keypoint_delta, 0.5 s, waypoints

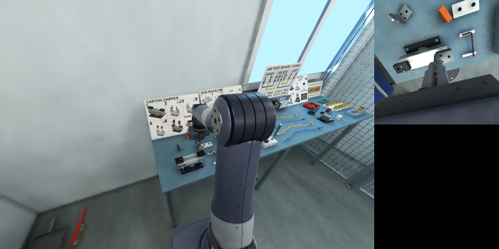R 62 534 489, 1 100 0, 94 0 35, 6. Base. Camera 1550, 0 62 78, 100 0 0

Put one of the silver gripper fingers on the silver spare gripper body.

R504518493503500500492501496 B500500500
